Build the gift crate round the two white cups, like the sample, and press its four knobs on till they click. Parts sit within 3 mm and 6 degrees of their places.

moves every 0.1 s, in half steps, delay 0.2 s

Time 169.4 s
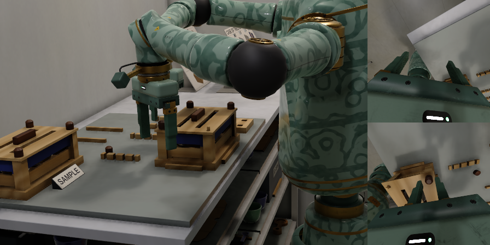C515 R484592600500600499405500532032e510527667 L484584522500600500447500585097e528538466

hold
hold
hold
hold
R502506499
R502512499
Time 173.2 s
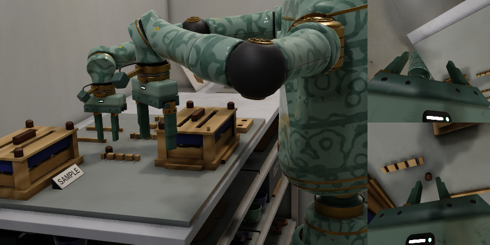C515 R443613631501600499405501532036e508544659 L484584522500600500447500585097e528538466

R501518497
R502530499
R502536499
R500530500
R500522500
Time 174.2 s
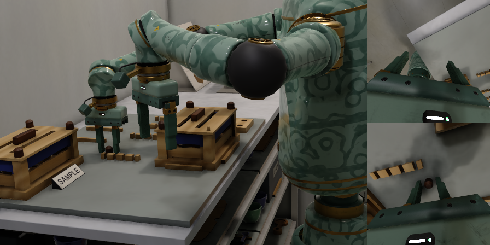C515 R444623630500600499405501532021e508550657 L484584522500600500447500585097e528538466

hold
R501496502
R500484500
R502466499
R508442497
R514422493
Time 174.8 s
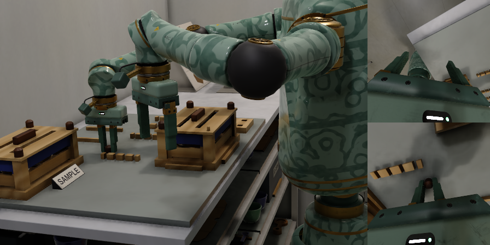C515 R443621630501600499405501532020e508549657 L484584522500600500447500585097e528538466

R527416486
R537420479
R553432469
R567444462
R580458455
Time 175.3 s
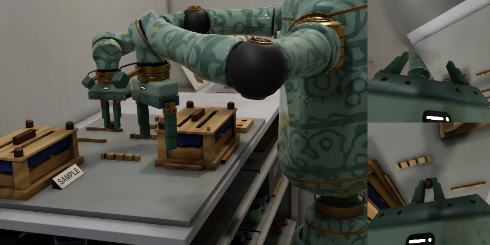C515 R449602627500600500405500532020e509535666 L484584522500600500447500585097e528538466

R587472451e509482525
R590480448
R592484447
R592484447
R592482447
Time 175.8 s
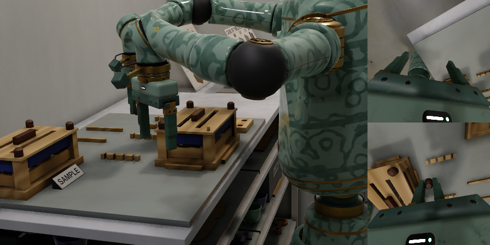C515 R470591615499600500405500532020e511527673 L484584522500600500447500585097e528538466

R592484447
R592484447
R590486448
R590490448
R577508454
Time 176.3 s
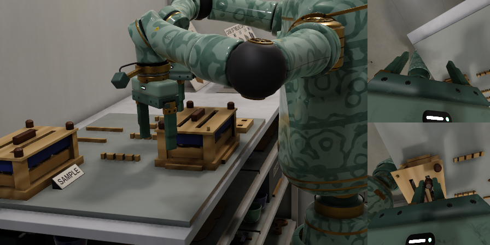C515 R495586601500600500405500532020e511523670 L484584522500600500447500585097e528538466

R562528464
R535534479
R514532493
R504520499
hold
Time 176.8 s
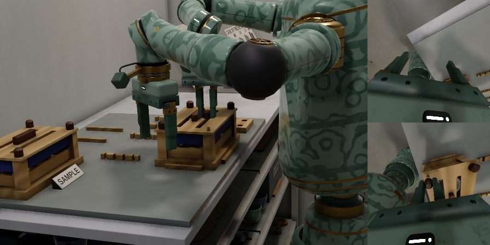C515 R513591590500600500405500532020e509527661 L484584522500600500447500585097e528538466

hold
hold
R500502500
R500508500
R500514500
R500516500
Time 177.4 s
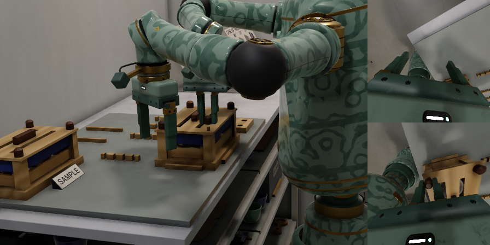C515 R513593590500600499405501532020e509528661 L484584522500600500447500585097e528538466

R500518500
R502518499
R502518499
R501520502
R501518502
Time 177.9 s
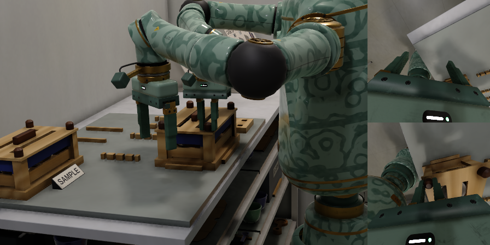C515 R513597590500600499405501532020e509530661 L484583522500600500447500585097e528538466

hold
R500508500
R501502502
R503500501
hold
hold
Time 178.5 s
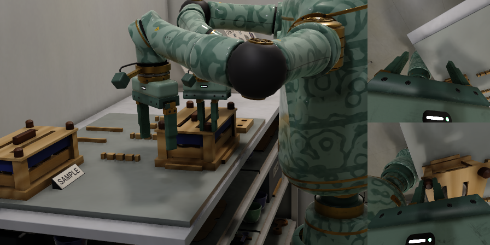C515 R513597590500600499405501532020e509530661 L484584522500600500447500585097e528539466

R500500500
R500500500500500500512
hold
hold
hold
R500496500
